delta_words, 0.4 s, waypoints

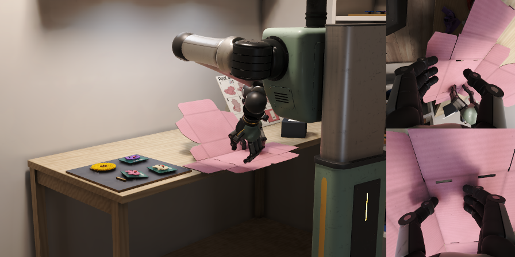R 233 542 2158, 0 100 0, 65 0 -76, 51, tips 0 -35 145, 23 32 147, 0 34 147, -23 35 147. L 177 496 1911, -15 87 48, -76 -41 51, 51, tips 0 35 145, 23 -33 146, 0 -33 146, -23 -33 146. Base. Camera 563, 0 21 98, 100 1 0

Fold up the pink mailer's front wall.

R right 1 down 19 near 1 tipaway 1 tipleft 1 close 15t500502500i500506501m500490500r500492500 L right 56 down 46 away 19 tipnear 2 cw 4 tipleft 11t500500500i500500500m500500500r500500500 B500500500
